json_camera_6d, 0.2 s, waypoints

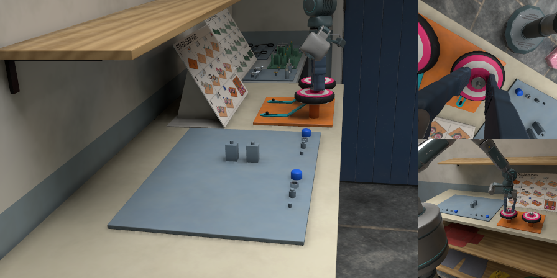R 340 -163 1637, 4 97 24, -3 24 -97, 34. Base. Camera 536, -5 -94 -34
{"arm": {"position": [0.340, -0.163, 1.637], "rotation": [0.999, -0.030, -0.037, -0.029, 0.241, -0.970], "gripper": 0.034}, "base": [0.000, 0.000, 0.000]}

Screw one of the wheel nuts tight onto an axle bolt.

{"arm": {"position": [0.339, -0.171, 1.633], "rotation": [0.999, -0.030, -0.038, -0.029, 0.242, -0.970], "gripper": 0.034}, "base": [0.000, 0.000, 0.000]}
